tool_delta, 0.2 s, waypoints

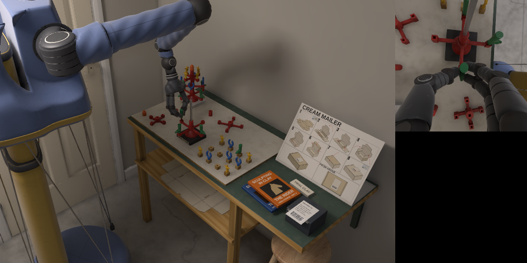R -95 1182 1883, 21 93 -31, -75 -5 -66, 7, tips 0 -14 177, 15 16 178, -15 15 178. Base. Camera 1300, 0 57 82, 100 1 0

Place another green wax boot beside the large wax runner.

R499500504501500500493t500512495i500491496m500493497 B500500500
